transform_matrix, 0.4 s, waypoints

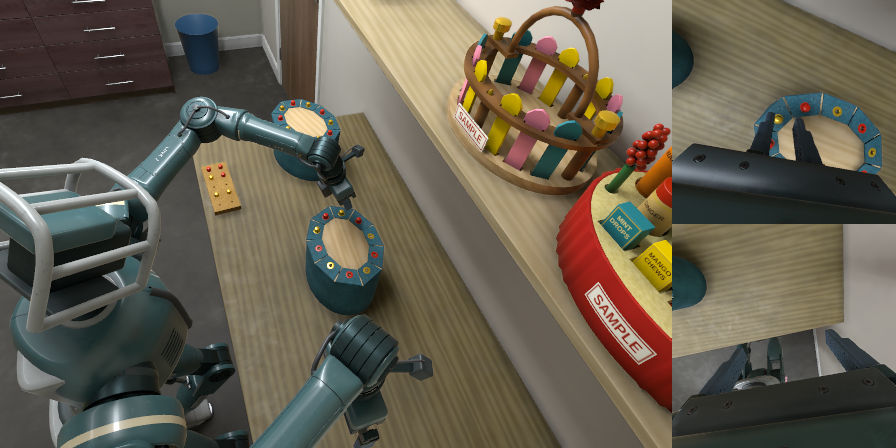R 385 -288 413, 0 0 -100, 0 -100 0, 110. L 593 239 222, 34 5 -94, 13 -99 0, 26. Base. Camera 263 -437 1080, 26 56 -79, 94 -33 7
right matrix: 1.000 0.000 0.000 0.385 0.000 -1.000 0.001 -0.288 0.000 -0.001 -1.000 0.413; gripper: 0.110
left matrix: 0.931 0.126 0.342 0.593 0.118 -0.992 0.045 0.239 0.345 -0.002 -0.939 0.222; gripper: 0.026
base: 0.000 0.000 0.000

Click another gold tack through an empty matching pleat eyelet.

right matrix: 1.000 0.000 0.000 0.385 0.000 -1.000 0.000 -0.288 0.000 0.000 -1.000 0.413
left matrix: 0.894 0.316 0.316 0.493 0.297 -0.949 0.108 0.348 0.334 -0.002 -0.943 0.220
